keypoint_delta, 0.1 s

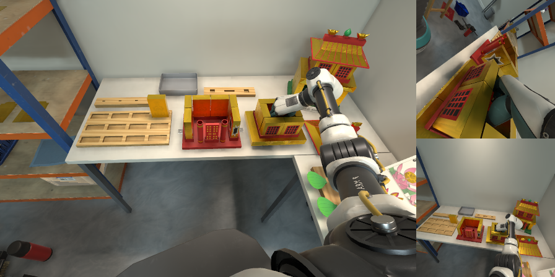R 300 610 576, 0 95 31, -100 1 -4, 17, tips 15 25 124, 15 69 125, 7 44 71, -10 41 64, -22 39 58. Base. Camera 692, 1 79 61, 100 -1 0

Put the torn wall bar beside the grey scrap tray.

R501475501504501500495501500t499500500i500500500m500500502r500500501l500500501 B500500500
